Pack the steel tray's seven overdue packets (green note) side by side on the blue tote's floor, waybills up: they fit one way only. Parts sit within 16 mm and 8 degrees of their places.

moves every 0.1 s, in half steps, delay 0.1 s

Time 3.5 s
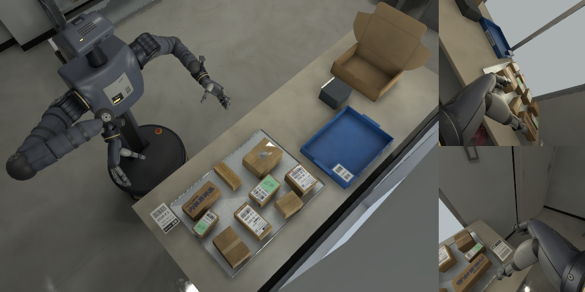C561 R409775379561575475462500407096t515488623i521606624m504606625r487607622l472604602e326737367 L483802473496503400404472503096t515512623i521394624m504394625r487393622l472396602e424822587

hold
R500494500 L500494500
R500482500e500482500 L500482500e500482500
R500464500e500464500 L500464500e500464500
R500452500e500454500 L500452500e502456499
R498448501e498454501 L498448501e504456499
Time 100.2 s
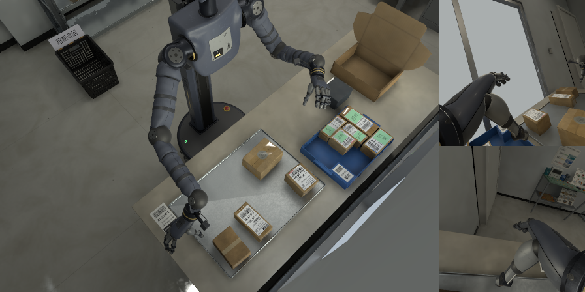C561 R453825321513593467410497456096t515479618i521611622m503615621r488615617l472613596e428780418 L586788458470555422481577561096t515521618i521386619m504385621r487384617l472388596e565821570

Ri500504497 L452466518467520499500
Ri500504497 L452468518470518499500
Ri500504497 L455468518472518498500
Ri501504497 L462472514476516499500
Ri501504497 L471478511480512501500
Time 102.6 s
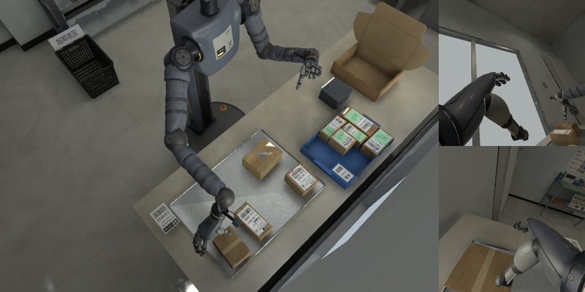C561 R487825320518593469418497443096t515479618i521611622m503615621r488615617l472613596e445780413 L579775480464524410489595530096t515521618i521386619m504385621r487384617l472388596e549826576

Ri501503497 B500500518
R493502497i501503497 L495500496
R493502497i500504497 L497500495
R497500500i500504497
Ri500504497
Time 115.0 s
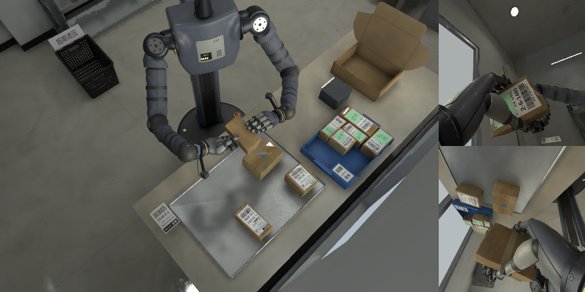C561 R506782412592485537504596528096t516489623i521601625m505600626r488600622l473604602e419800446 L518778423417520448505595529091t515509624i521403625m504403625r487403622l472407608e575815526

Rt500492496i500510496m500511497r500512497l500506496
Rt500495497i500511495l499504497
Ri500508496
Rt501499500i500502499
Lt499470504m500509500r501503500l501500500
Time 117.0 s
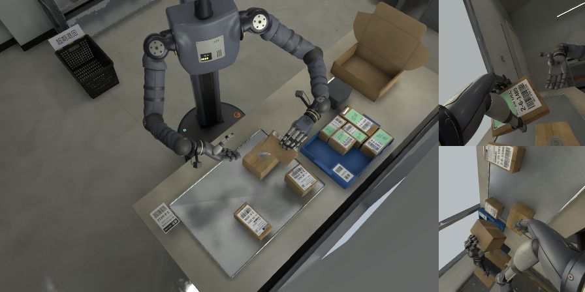C561 R505789410592491538520595475096t515483620i521611621m505612623r488612619l472609599e412808454 L557794417437565458525568569091t515509624i521404625m504403625r488403621l472407608e601790530

R513510506466504489500 L577512490527476488500
R513510504466504489500 L579510490527474490500
R513510504463504490500t500496498i500504498m499504497r500504497l500504497 L579510490527476490500
R513510506463504490500t500490494i500513491m499512490r500512491l499510491 L580512489527476488500
R513510506466506489500t500487492m500510492 L580512489527474488500
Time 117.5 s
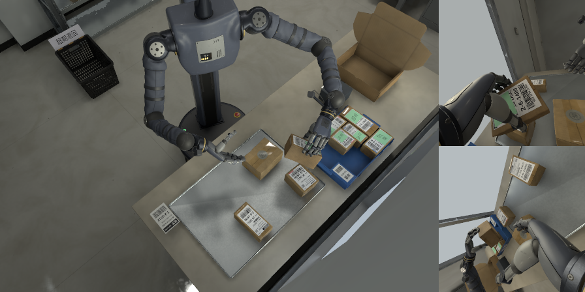C561 R509792411593495537527579444096t515482620i521612620m504613622r488613618l472610598e411814461 L579799414453581466514545588091t515509624i521404625m504403625r488403621l472407608e607777530

R513510506466506489500t501490494m500509494r500508494l500506495 L577512492525474489500e509464486
R513510506465504491500t500495496m500504498l499504496 L575512496522472491500
R512510508465504491500l499504496 L574512499520470492500
R512510508464504488500 L573512503517468493500
R513510506464504488500 L572512505516466495500
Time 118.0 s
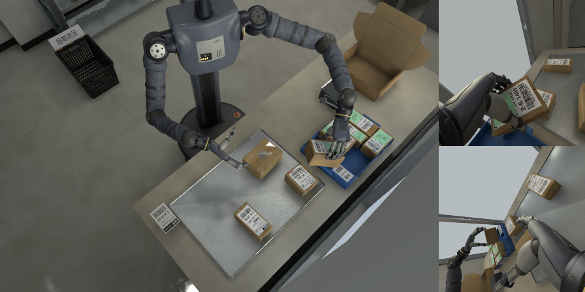C561 R512795412594498535530553421096t515469612i521624612m504625613r488625609l471620589e411820470 L601803413468592476493523597091t515509624i521403625m504403625r488403621l472407608e609769527

R513512504465504491500 L573512508515464494500
R513512506465504491500 L571514507515464494500
R513510506466504489500 L571514507515466494500
R513510506465504491500 L571514507515466494500
R513512506466502495500 L571516507515464494500t501470504i500516501m500510500r500504501l500499500
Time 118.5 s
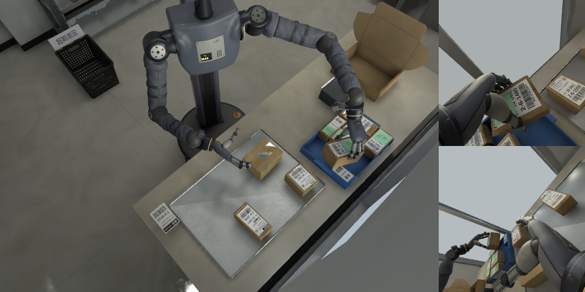C561 R516798414595499531531517406096t515469612i521624612m504625613r488625609l470621588e412824478 L624808415481596482460509591091t515509624i521403625m504403625r488403621l472407608e609766524

R513512506471498505500 L568516506515466494500
R513512504475496513500 L565516507514468496500
R513514504478492522500 L553512505512474496500r500503500l501504502e492490472
R515514505480490527500 L540510505509480497500
R515514505482490530500 L521502501505490497500
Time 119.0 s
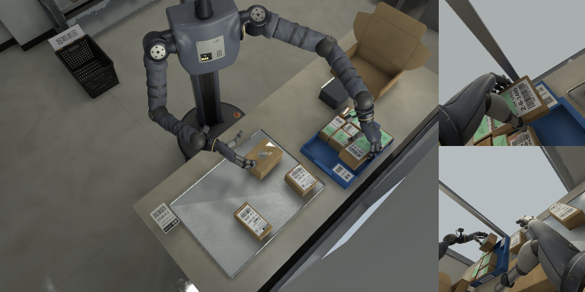C561 R520802415592518534535496406096t515469612i521624612m504625613r488625609l470621588e412821473 L641813417489599490435501576091t515509624i521403625m504403625r487403622l472407608e607764517

R515516505481492532500 Lt499469504l500501500
R517514506481492532500
R516512508483490532500
R517514506483490532500
R517516506481492532500
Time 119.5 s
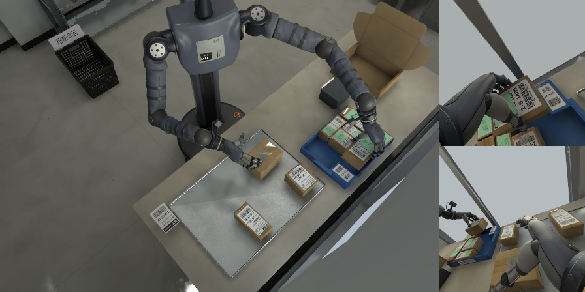C561 R524807417581546536544493410096t515469612i521624612m504625613r488625609l470621588e414817466 L643813417490599491433500575091t515509624i521403625m504403625r487403622l473408608e606764516

R518514508481490532500
R518514508481490532500
R519516506481490532500
R518516508481490532500
R518516508481490532500
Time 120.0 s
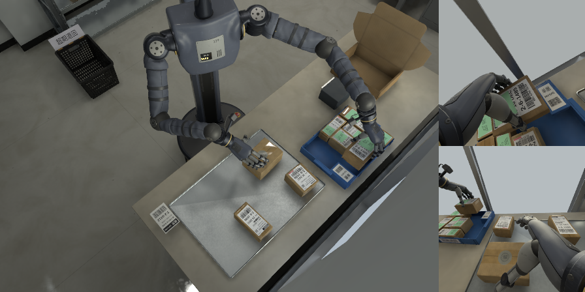C561 R528813418560574531554492416096t515469612i521624612m504625613r488625609l470621588e419811457 L643813417490599491433500575091t515509624i521403625m504403625r487402622l473408608e606764516

R518516508481492532500 Lt499470504i500517501r500504501l499500500
R520516509483492532500
R520516509483490532500
R520516509481490532500
R518518508481490532500 Lr500503500
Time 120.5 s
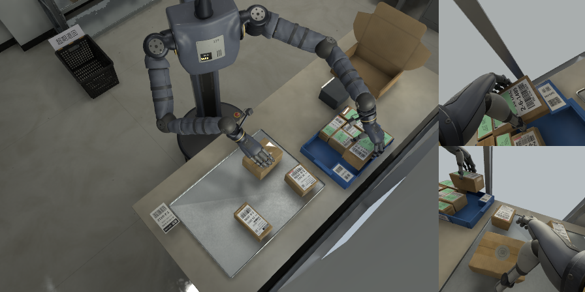C561 R533819420529594520564496423096t515469612i521624612m504625613r488625609l470621588e432803449 L643813417490599491433500575091t515509624i521403625m504403625r487403622l472408608e606764516

R518518510482490530500
R518516510482492528500
R515514507486494523500
R511510504490494518500
R505506504495496509500
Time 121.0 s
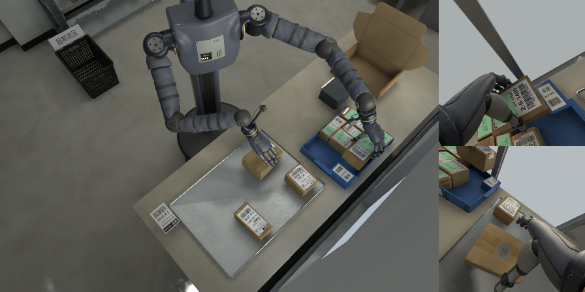C561 R537823421505600507569502428096t515469612i521624612m504625613r488625609l470621588e440798447 L643813417490599491433500575091t515509624i521403625m504403625r487402622l472408608e606764516

hold
R498498499500500500500
R498498499 L499496502
hold
hold
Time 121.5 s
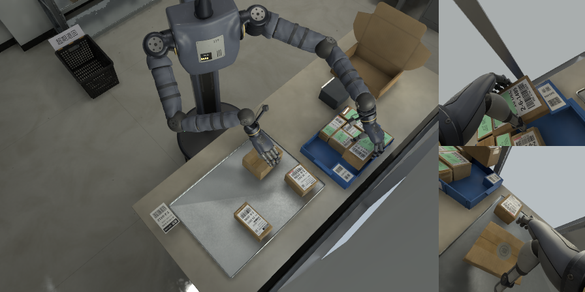C561 R537824422501600505570503429096t515469612i521624612m504625613r488625609l470621588e442797447 L643813417490599491433500575091t515509624i521403625m504403625r487402622l472408608e606764516

hold
hold
hold
L499502497504498499500
R499502502 L499510496506500500500
R497516501 L499520491508500501500
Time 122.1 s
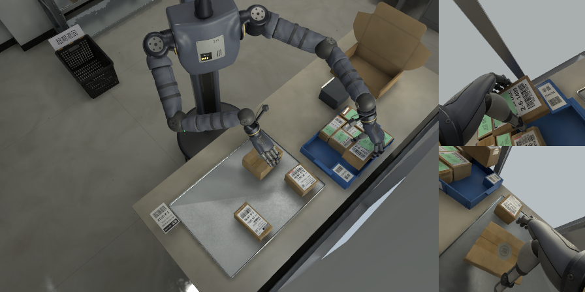C561 R537824422501600505570503429096t515469612i521624612m504625613r488625609l470621588e442797447 L643814417490599493433498574091t515509624i521403625m504403625r487402622l472408608e606764515

R497532501 L500526494506500500500
R497544501 L499526497504500499500
R497548503t500504503i500496504m500495504r500496503l501496504 L499524504
R499540504498500499500t500510507i500489508m500489508r500490508l501491509 L499516504
R499526502t500507505i500498500m500498500r500494505l501495505 L500506506
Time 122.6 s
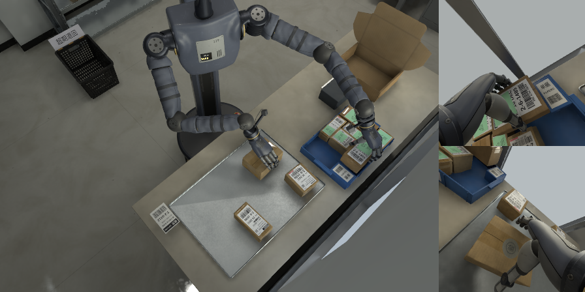C561 R537834422501600505570503429096t515471613i521622614m504623615r488623611l471619590e441801449 L643821416489599497433495574091t515509624i521403625m504403625r487402622l472408608e604766511

R498512499t500509504i500496501m500498500r500495504l501496504 L500504506
Rt500500499i500497502m500497502r500497502l500497502 L500510506
Rt500494496i500498502m500496503l500497502 L499520504
Rt500491495i500498502m500496503 L499530502
Rt500504501m500500499r500497501l500498502 L500536500
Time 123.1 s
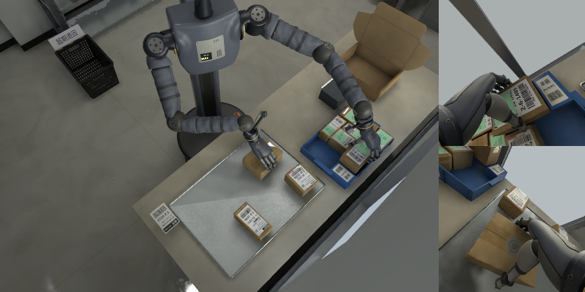C561 R537837422501600504570503429096t515474615i521616618m504616619r488615617l472612597e440802450 L643825417490599497433495574091t515509624i521403625m504403625r487402622l472408608e604768512

Rt500510505i500497501m500500499r499500500l500501500 L501536498
Rt500511505r500498501l500498502 L501524496
Rt500507503i500497501m500499501 L500514494
Rt500506502i500496502m500498501r500498501l500497502
Rt500506502i500495502m500497501r500498501
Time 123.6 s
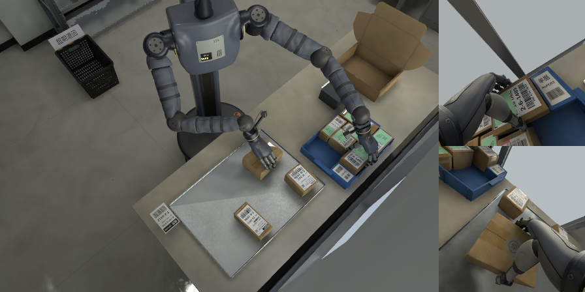C561 R537837422501600504570502429096t515482619i521614619m504615619r488613618l472610599e440802450 L644833416489599497433495574091t515509624i521403625m504403625r487402622l472408608e602772509

Rt500507503i499494503m500497502r500497502l500498501
Rt500509503i499493503m500497502
Rt500511503i500493503m500497501r500497501l500498501 L500498500
Rt500513503i500491503m500496501r500496501l500498502 L500500500t499485503i500509501m500505500r500502500
Rt499513504i500490504m500496502 Lt501500500i500501500m500501500r500500501
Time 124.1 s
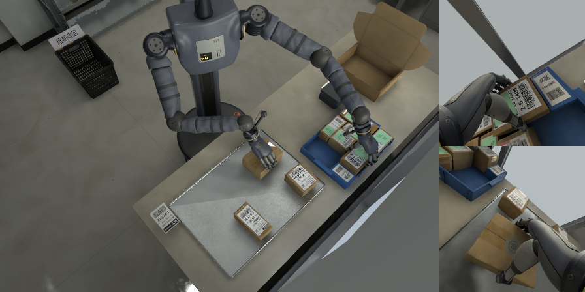C561 R537836422501600504570502429096t516484620i521612620m504612621r487611619l472607600e440802450 L644833416490599497433495574091t515509624i521403625m504403625r487402622l472408608e602772509

Rt499513503i500489504m500495502l500498502 Lt500501500i500498500m500498500r500498500l501500500
Rt498514503 Lt500502499i500497500m500497500r500497500
R500502500t499516504i500489504 Lt500503499i500496500m500496500r500496500l501498500
Rt498516503i500488504m500495501 Lt500508497i500490498m500490499r500490498l500492497
Rt498517503m500494501r500496501 Lt500503499l500489495
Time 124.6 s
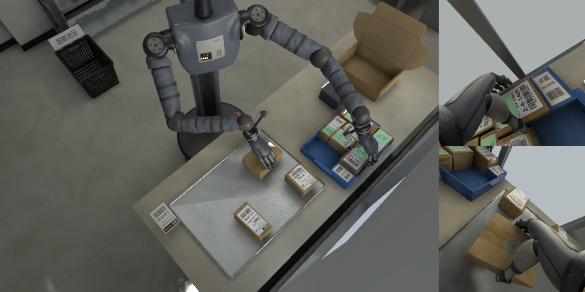C561 R537836422501600504570502429096t516485621i521612620m504611622r487610620l472606601e440802450 L644833416490599497433496574096t515513623i521399625m504399625r487398622l473407607e602772509

Rt497518503i500487504 Ll499488493
Lm500498499
Ll499496498
L500490500
L498468499
